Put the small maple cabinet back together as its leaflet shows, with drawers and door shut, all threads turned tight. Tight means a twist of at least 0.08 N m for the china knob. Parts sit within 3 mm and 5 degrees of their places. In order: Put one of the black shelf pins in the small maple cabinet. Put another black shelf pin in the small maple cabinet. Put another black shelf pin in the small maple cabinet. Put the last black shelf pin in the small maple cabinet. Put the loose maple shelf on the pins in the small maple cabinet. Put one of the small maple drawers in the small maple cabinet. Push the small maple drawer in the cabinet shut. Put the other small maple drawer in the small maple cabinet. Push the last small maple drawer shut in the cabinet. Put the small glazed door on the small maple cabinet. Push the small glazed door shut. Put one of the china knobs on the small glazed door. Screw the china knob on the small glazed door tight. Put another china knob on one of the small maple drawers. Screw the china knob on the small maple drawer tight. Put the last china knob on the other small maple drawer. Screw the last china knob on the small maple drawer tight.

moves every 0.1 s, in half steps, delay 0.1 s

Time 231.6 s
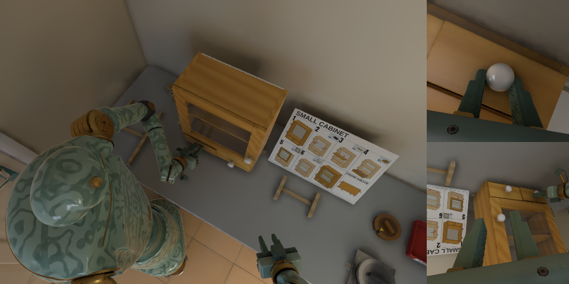C565 R536712269488574567401498485030e491713201 L478780372554542573416523549029e421740398

L500500497
L495498491
L495498491
L498500494500500500500
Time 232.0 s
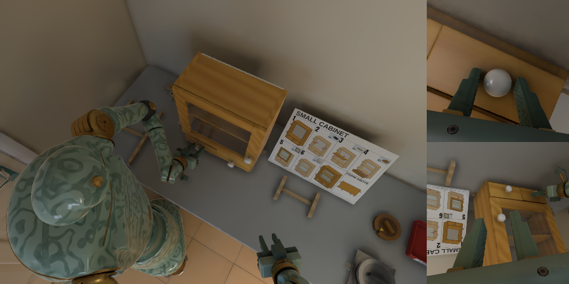C565 R537712269488574567401498485030e491713201 L478782372554543573416523549042e421741398

hold
hold
hold
L500500500479484470500
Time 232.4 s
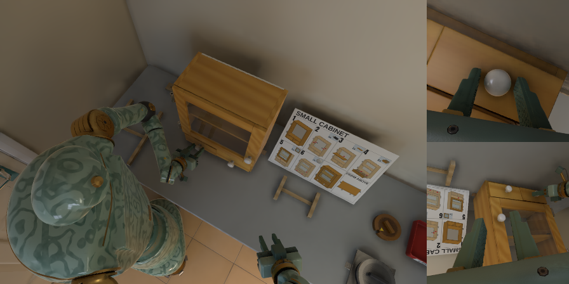C565 R537712269488574567401498485030e491713201 L478782371554543573416523549042e421741397

L500500503459468443500
L500498503452462433500
L500498503452462433500
L500500500452460433500
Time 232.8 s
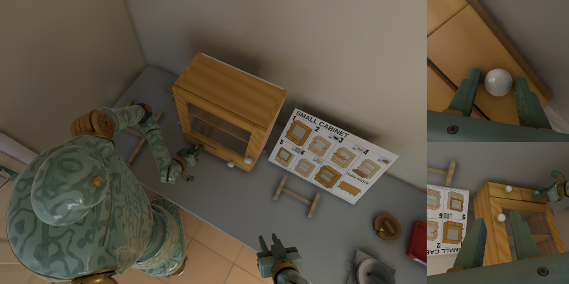C565 R537712269488574567401498485030e491713201 L478781372554543573426565516042e417743396

L500500500452462433500
L498500501452462433500
L498498501456464437500
L500500503473478460500
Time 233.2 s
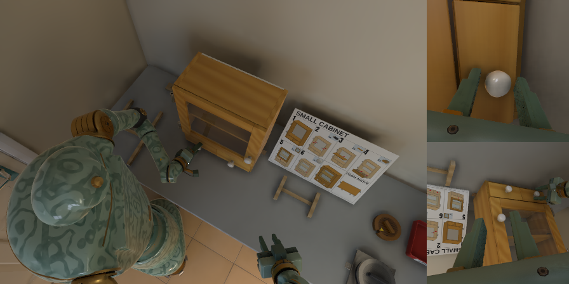C565 R537712269488574567401498485030e491713201 L478781372553543573468590470042e411747393

hold
hold
L497500503525518534484
L498500501548538567500
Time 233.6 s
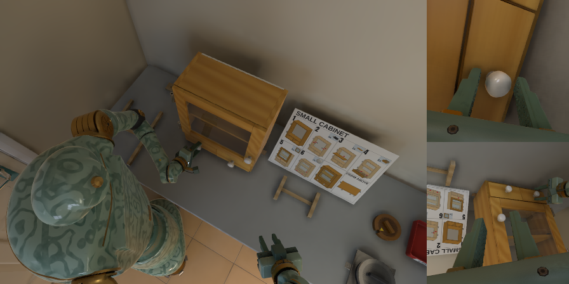C565 R537712269488574567401498485030e491713201 L478781372554542573479591464042e408749392

L501500502557546581500e540476521
L500500503558546582500
L500500503558546582500
L500500500554542578500
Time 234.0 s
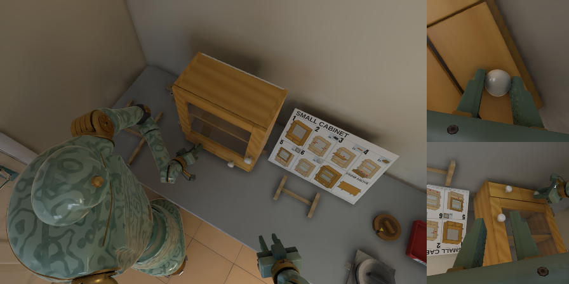C565 R537713269488574567401498485030e491713201 L478781372554542573427567515031e415744396

L500502500536528551500
hold
hold
hold
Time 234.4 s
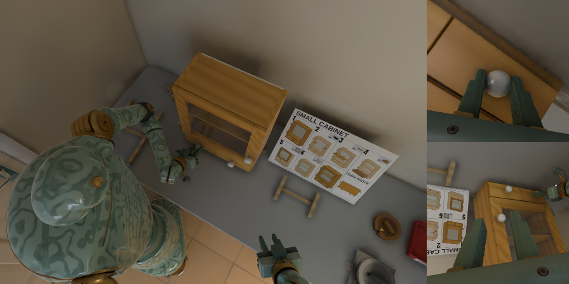C565 R536712269488574567401498485030e491713201 L478782372554542573417538539029e419742397

hold
L502498506
L504498507
L504498510
hold
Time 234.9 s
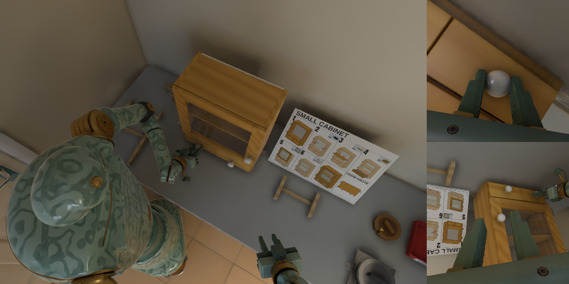C565 R536712269488574567401498485030e491713201 L478782372554543572416538539029e419742397

hold
L504498507503500500513
hold
L500500503
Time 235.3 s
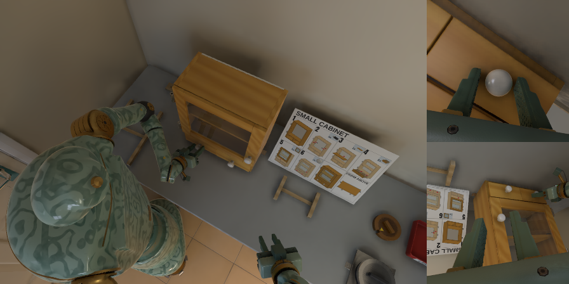C565 R536712269488574567401498485030e491713201 L479781372554543573416538540042e420741398

L497500497
L496500493
L495500491
hold
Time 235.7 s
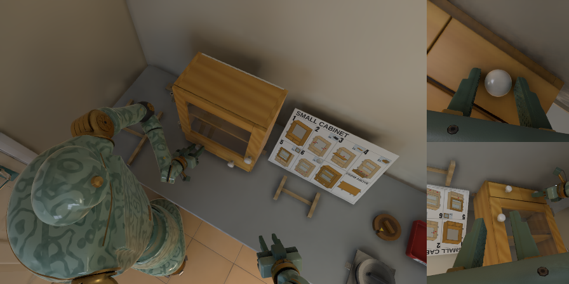C565 R537712269488574567401498485030e491713201 L478782372554542573416537540042e420742397

hold
hold
L486490478486502496500
L472486456471504494500
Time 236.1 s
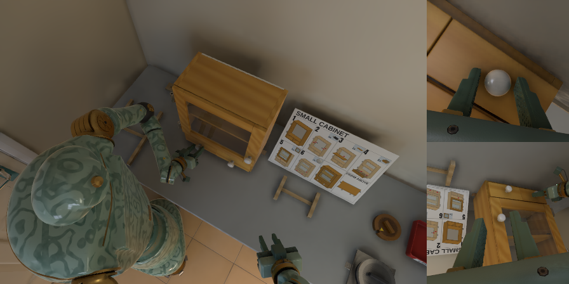C565 R537713269488574567401498485030e491713201 L478781371554543572417538540042e419742397

L469494440460508497500
L473506436454510502500
L479512439457512506500
L482512446463512506500
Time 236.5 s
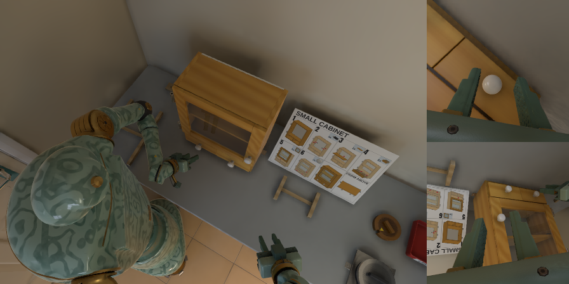C565 R536712269488574567401498485030e491713201 L471781358558562552419550531042e417742398

L485508458470508505500
L488504468477506504500e512480514
L494502484487504501500e511486509
hold
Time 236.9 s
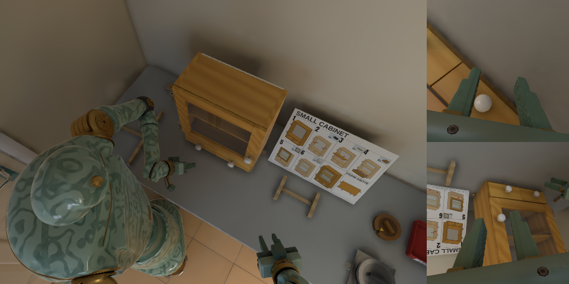C565 R536712269488574567401498485030e491713201 L469782349559573535419553526042e419738401

L500500500
hold
hold
hold
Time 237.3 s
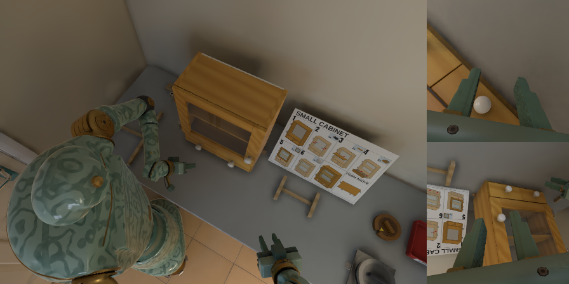C565 R537712269488574567401498485030e491713201 L469782349559573534420554525042e420737402

hold
hold
hold
hold
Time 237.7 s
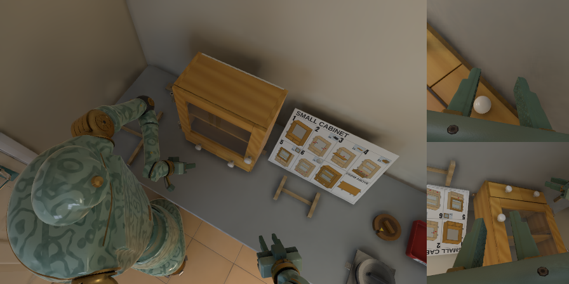C565 R537712269488574567401498485030e491713201 L469782349559573534420554525042e420737402

done
